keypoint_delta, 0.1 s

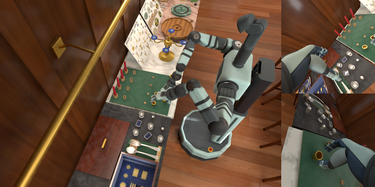R 160 1265 821, 0 100 0, -84 1 -54, 42, tips 13 12 105, 20 66 105, 5 67 105, -8 34 56. L 101 990 609, 0 100 0, 93 0 -35, 81, tips 13 10 103, 18 -89 104, 3 -89 105, -11 -90 102. Base. Camera 1344, -2 83 56, 100 2 0

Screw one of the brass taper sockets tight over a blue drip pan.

R501504495502501501495500496t500500500i500500500m500500500r500500500 L500500501501500500501499500 B500500500
